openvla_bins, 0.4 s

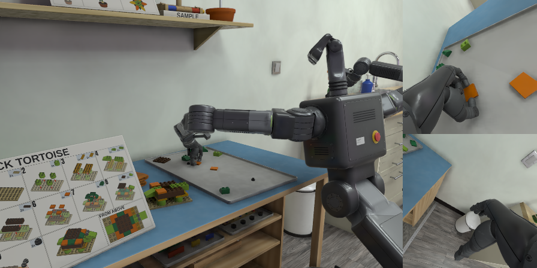R 677 -145 1704, 0 97 23, -58 -19 79, 96, tips 15 -12 123, 21 106 124, 4 106 125, -13 107 122, -28 104 102. L -23 146 1614, 0 97 23, -37 22 -90, 16, tips 17 -25 106, 18 -67 108, 7 -44 70, -10 -41 63, -21 -39 56. Base. Camera 1254, 0 -97 -23

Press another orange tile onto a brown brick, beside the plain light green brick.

128 128 128 128 128 128 255 128 128 128 128 128 128 128 128 128 128 128 128 128 128 128 128 117 125 128 128 128 1 128 128 128 128 128 128 128 128 126 128 128 126 128 128 126 128 128 128
